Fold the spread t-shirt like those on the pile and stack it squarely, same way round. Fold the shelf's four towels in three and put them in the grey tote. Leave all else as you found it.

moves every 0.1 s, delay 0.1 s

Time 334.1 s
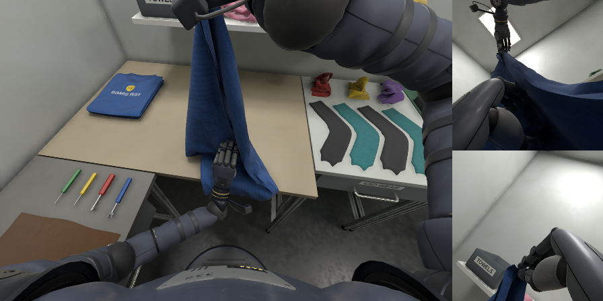C555 R494518350464549579479413545000t515539625i521549625m503545625r487547621l472549610e593541310 L510624339527487595503599512057t515489624i521416626m504418626r488418622l473418611e431632257 E500554

Lt500496500i500505500m500506500r500505500
Lt500496500i500505500m500506500r500505500
Lt500496500i500505500m500506500r500505500
Lt500496500i500505500m500506500r500505500
Lt500496500i500505500m500506500r500505500
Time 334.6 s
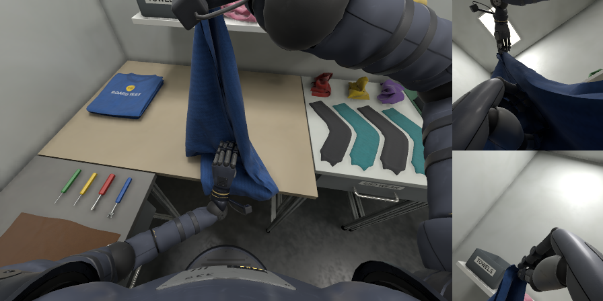C555 R494518350464549579479413545000t515539625i521549625m503545625r487547621l472549610e593541310 L510624339527488595503599512042t515483624i521425626m504427626r488426622l472410609e431632257 E500554

Lt500496500i500506500m500506500r500505500
Lt500496500i500506500m500506500r500505500
Lt500496500i500506500m500506500r500505500
Lt500496500i500506500m500506500r500505500
Lt500496500i500506500m500506500r500505500
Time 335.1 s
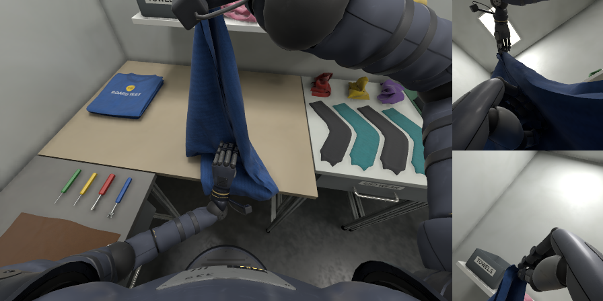C555 R494518350464549579479413545000t515539625i521549625m503545625r487547621l472549610e593541310 L510624339527488595503599512028t515478624i521433626m504437626r488434622l472410609e431632257 E500554

Lt500496500i500506500m500506500r500505500
Lt500495500i500506500m500506500r500505500
Lt500495500i500506500m500506500r500505500
Lt500495500i500506500m500506500r500505500
Lt500495500i500506500m500506500r500505500
